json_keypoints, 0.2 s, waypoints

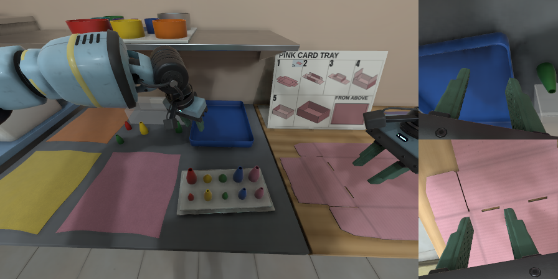R 412 -367 112, 1 1 -100, 100 1 1, 38. L 588 63 98, 31 -15 -94, 43 90 0, 43. Base. Head 2 44. Camera 216 2 392, 72 2 -70, 3 -100 0
{"right": {"points": [410.7, -367.8, 231.6, 382.8, -367.3, 111.3, 440.6, -366.6, 111.8]}, "left": {"points": [549.9, 81.5, 210.4, 601.2, 92.0, 97.8, 574.0, 34.8, 98.0]}, "base": [0.0, 0.0, 0.000], "head": [0.029, 0.770]}

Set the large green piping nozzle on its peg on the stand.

{"right": {"points": [410.6, -367.6, 231.8, 382.7, -367.2, 111.6, 440.5, -366.5, 112.1]}, "left": {"points": [565.4, 99.8, 203.9, 614.9, 116.9, 91.3, 595.4, 56.6, 91.4]}}
